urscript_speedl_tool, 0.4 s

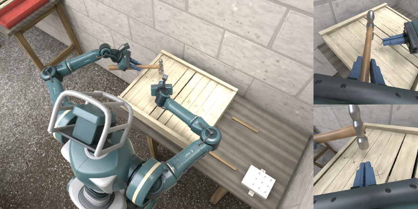R -27 1114 799, -4 54 84, 100 2 4, 3. L -148 1063 877, 76 65 -1, -3 1 -100, 21. Base. Camera 1287, -4 86 51, 100 5 0

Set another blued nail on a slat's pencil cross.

speedl(in_tool([-0.024, -0.015, 0.038, 0.01, 0.00, -0.02]), a=5) # right
rq_move(245) # right
speedl(in_tool([0.000, 0.000, 0.000, 0.00, 0.00, 0.00]), a=5) # left
rq_move(255) # left
set_base([0.000, 0.000, 0.000])
